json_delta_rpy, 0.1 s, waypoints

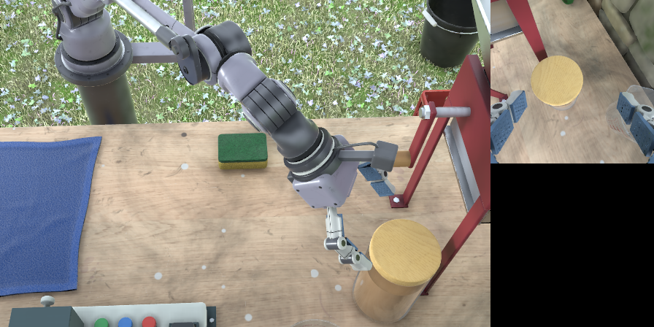R 575 486 255, 28 61 -74, 91 -42 0, 106. Camera 911 299 915, -56 2 -83, 4 100 0

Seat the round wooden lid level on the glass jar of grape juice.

{"done": true}
